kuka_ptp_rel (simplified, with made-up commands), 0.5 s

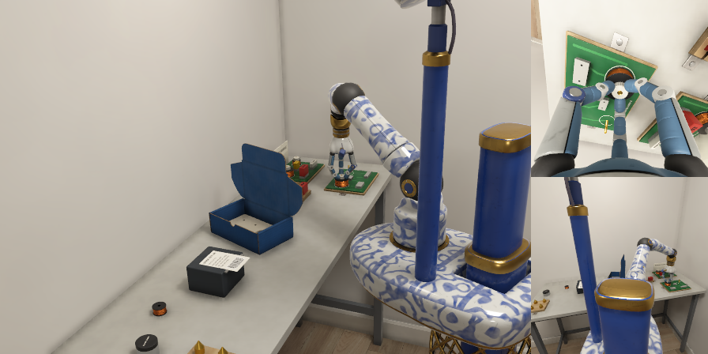R joints 4 54 -42 74 36 65 -62, 563 -258 904, 0 0 -100, 97 23 0, 19, tips 0 -17 146, 16 7 146, -15 10 146. Torso joints 528. Base. Camera -729 1224 1691, 70 -61 -37, -67 -74 -6

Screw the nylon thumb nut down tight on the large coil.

PTP_REL {A1 -5.37, A2 4.34, A3 -11.24, A4 0.60, A5 10.08, A6 3.59, A7 57.16}
GRIP(4.1)
SET_index({index_x -0.5, index_y 1.1, index_z 0.9})
SET_middle({middle_x -0.7, middle_y -0.7, middle_z 0.9})
